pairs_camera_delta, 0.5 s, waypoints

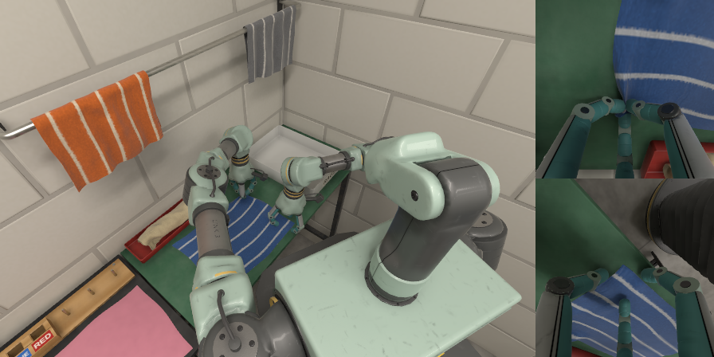R 63 145 956, -8 70 71, -38 64 -67, 51, tips 0 -34 146, 29 17 146, -29 17 147. L -86 58 1048, 3 77 64, 2 64 -77, 1, tips 0 9 143, 7 -3 142, -7 -4 142. Base. Camera 1625, -3 -70 -72

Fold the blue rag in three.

R: position x=-1 y=+2 z=+3 rotation rx=+0.3 ry=-0.2 rz=+0.1 grip=-7 thumb thumb_x=+0 thumb_y=+3 thumb_z=+0 index index_x=-2 index_y=-1 index_z=+1 middle middle_x=+2 middle_y=-1 middle_z=+0 | L: position x=+0 y=+0 z=+1 grip=+26 thumb thumb_x=+0 thumb_y=-24 thumb_z=-17 index index_x=-28 index_y=+16 index_z=-26 middle middle_x=+29 middle_y=+16 middle_z=-26 | base forward=+0 left=+0 turn_left=+0.0
